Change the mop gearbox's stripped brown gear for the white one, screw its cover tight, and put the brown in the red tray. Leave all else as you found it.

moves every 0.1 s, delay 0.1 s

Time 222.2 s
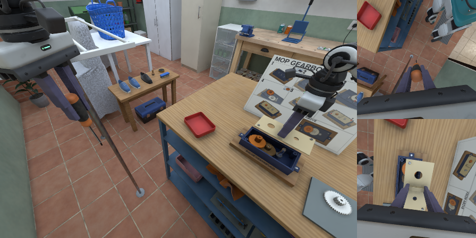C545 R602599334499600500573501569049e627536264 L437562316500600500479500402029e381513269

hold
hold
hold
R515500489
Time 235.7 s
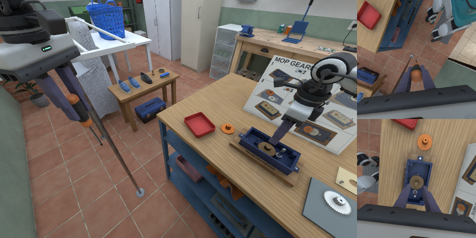C545 R591603328500600500572500569041e628537262 L437562316500600500479500402029e381514269

R501511500
R500522500500501500500
R500528500
R500527500
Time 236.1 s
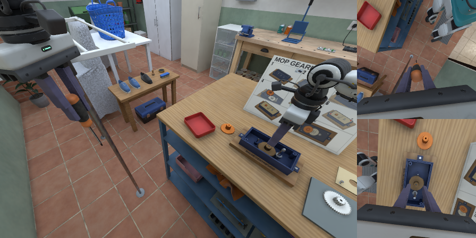C545 R591610328500600500573500569041e628540263 L437562316500600500479500402029e381514269

R500522500
R500515500
R500508500
hold
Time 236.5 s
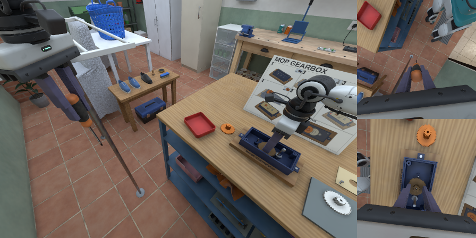C545 R591618328500600500573500569041e628542263 L437562316500600500479500402029e381514269

R500500500
R500500500500500500460
hold
hold
hold
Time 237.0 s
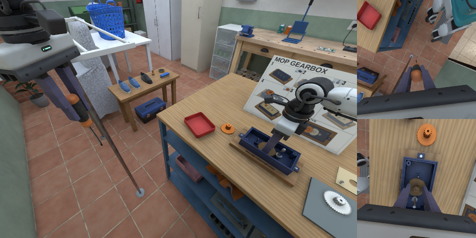C545 R591619328500600500573500569022e628542263 L437562316500600500479500402029e381514269

hold
hold
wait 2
R500492500
R500484500
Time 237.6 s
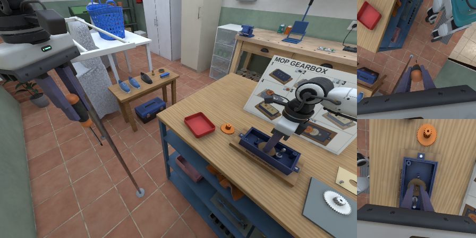C545 R591618328500600500573500569019e628542263 L437562316500600500479500402029e381514269

R500478500
R502473500
R509467498
R519466495
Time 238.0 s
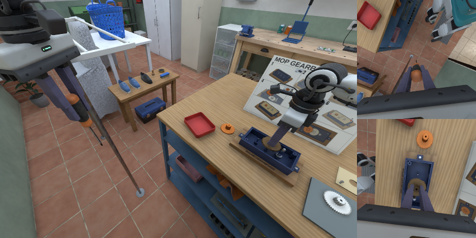C545 R593606328500600500573500569019e629539261 L437562316500600500479500402029e381514269

R533479491
R545494489
R551501488
R552502487
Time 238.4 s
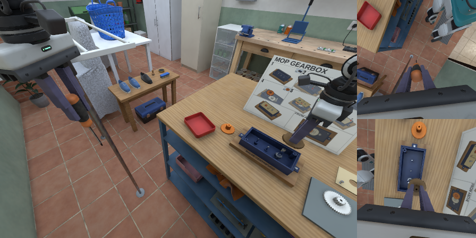C545 R608600324499600500573500569019e632537254 L437562316500600500479500402029e381514269

R551501487
R550502488
R547507489
R542514490
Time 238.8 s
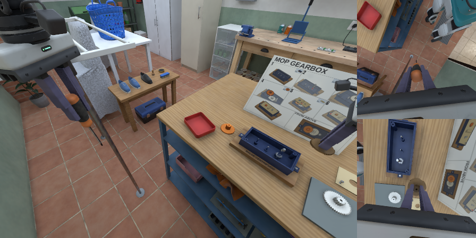C545 R633602318499600500573501569019e636538243 L437562316500600500479500402029e381514269

R527525493
R512533497e501503498
R503537500e500503501
R500535501
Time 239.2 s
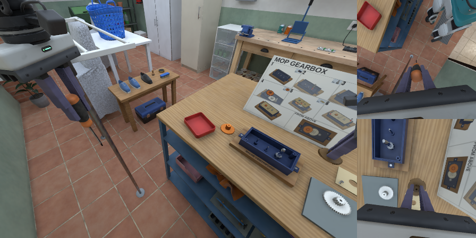C545 R641616316500600500573500569019e637540242 L437562316500600500479500402029e381514269

R500527500
R499518500
R499513500
R500510500
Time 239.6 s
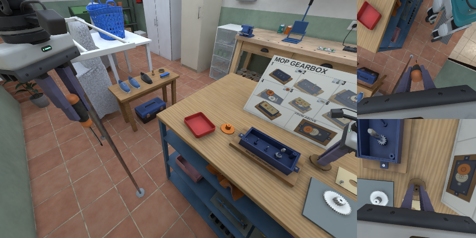C545 R641625316500600500573500569019e636542243 L437562316500600500479500402029e381514269

hold
R500501499
hold
R500500500
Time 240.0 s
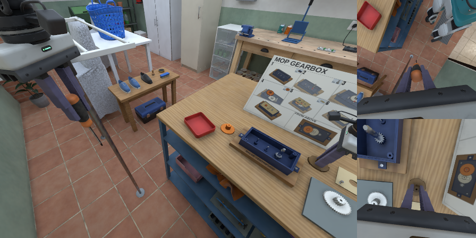C545 R641626316500600500573500569019e636542243 L437562316500600500479500402029e381514269

R500500500500500500522
hold
hold
hold
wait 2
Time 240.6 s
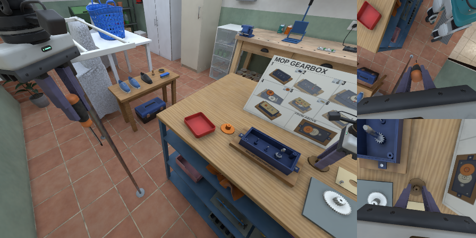C545 R641626316500600500573500569041e636542243 L437562316500600500479500402029e381514269

R500498500
R500489500
R500477500
R500465500
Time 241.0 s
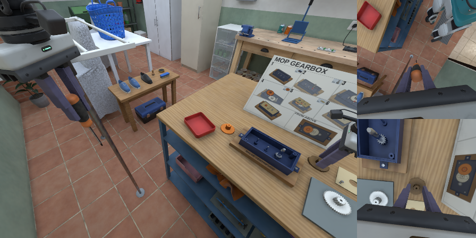C545 R641621316500600500573500569041e637541242 L437562316500600500479500402029e381514269

R499457498
R495459486
R490467472
R487482460
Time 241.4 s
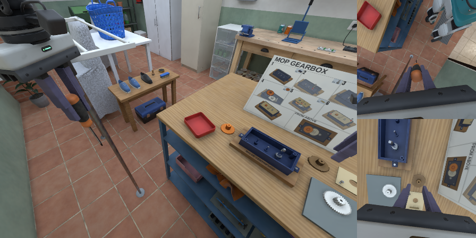C545 R638604310500600501573499569041e638538234 L437562316500600500479500402029e381514269

R484496454
R482502451
R482503452e499502456
R486506461e497503464
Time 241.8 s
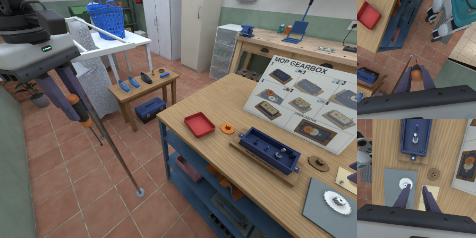C545 R631603289501600501573499569041e639538214 L437562316500600500479500402029e381514269

R490509473e497502476
R494507486e499500488
Re500500497
hold
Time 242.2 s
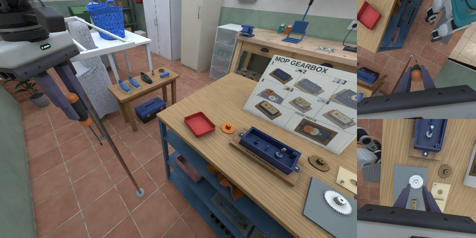C545 R628605282500600501573499569041e638538207 L437561316500600500479500402029e381513269

hold
R500510499
R501520499
R501525499
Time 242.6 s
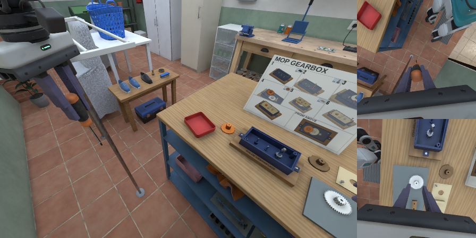C545 R629609282500600500573500569041e638538207 L437562316500600500479500402029e381513269

R500526500
R499524500
R500521500
R500517500
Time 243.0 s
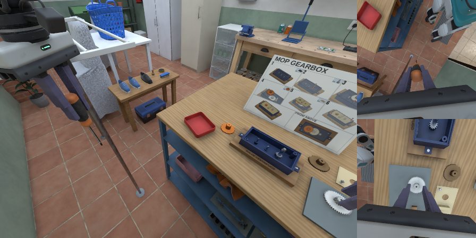C545 R629620282500600500573500569041e638537209 L437562316500600500479500402029e381513269

R500513500
hold
hold
R500500500
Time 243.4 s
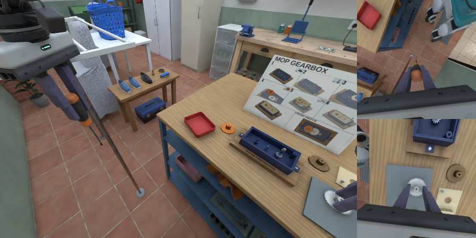C545 R629623282500600500573500569041e638537209 L437562316500600500479500402029e381513269

R500500500500500500460
hold
hold
hold
hold
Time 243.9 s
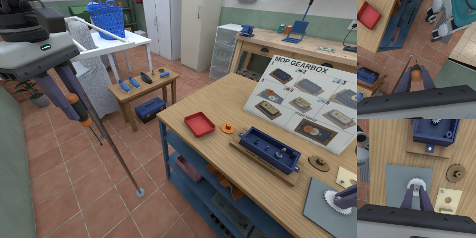C545 R629623281500600500573500569019e638537209 L437562316500600500479500402029e381513269

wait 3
R500491500
R500480500
R500468500e500502494
R498460502e500503497
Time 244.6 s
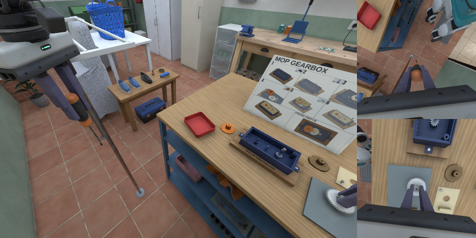C545 R629617281500600500573500569019e638538207 L437562316500600500479500402029e381513269

R492461510e502502510
R484468520
R476482531
R471495537
